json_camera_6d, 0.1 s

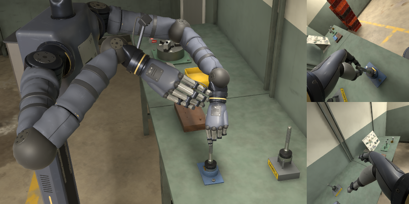R 105 -43 1042, 75 29 59, 46 42 -79, 96, tips 15 -12 123, 21 106 124, 4 106 125, -13 107 122, -28 104 102. L 203 137 1415, 5 85 53, 19 -53 83, 1, tips 16 -35 124, 16 -58 126, 7 -45 63, -10 -43 56, -22 -42 51. Base. Camera 1023, -5 -85 -53
{"right": {"position": [0.105, -0.043, 1.042], "rotation": [0.479, -0.859, -0.181, 0.456, 0.419, -0.785], "gripper": 0.096, "thumb": [0.015, -0.012, 0.123], "index": [0.021, 0.106, 0.124], "middle": [0.004, 0.106, 0.125], "ring": [-0.013, 0.107, 0.122], "little": [-0.028, 0.104, 0.102]}, "left": {"position": [0.203, 0.137, 1.415], "rotation": [-0.980, -0.060, 0.192, 0.194, -0.531, 0.825], "gripper": 0.001, "thumb": [0.016, -0.035, 0.124], "index": [0.016, -0.058, 0.126], "middle": [0.007, -0.045, 0.063], "ring": [-0.010, -0.043, 0.056], "little": [-0.022, -0.042, 0.051]}, "base": [0.000, 0.000, 0.000]}

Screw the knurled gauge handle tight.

{"right": {"position": [0.105, -0.043, 1.042], "rotation": [0.478, -0.859, -0.181, 0.456, 0.419, -0.785], "gripper": 0.096, "thumb": [0.015, -0.012, 0.123], "index": [0.021, 0.106, 0.124], "middle": [0.004, 0.106, 0.125], "ring": [-0.013, 0.107, 0.122], "little": [-0.028, 0.104, 0.102]}, "left": {"position": [0.203, 0.137, 1.416], "rotation": [-0.826, -0.259, 0.500, 0.561, -0.467, 0.684], "gripper": 0.000, "thumb": [0.016, -0.046, 0.121], "index": [0.018, -0.045, 0.121], "middle": [0.007, -0.045, 0.063], "ring": [-0.010, -0.042, 0.056], "little": [-0.021, -0.041, 0.052]}, "base": [0.000, 0.000, 0.000]}
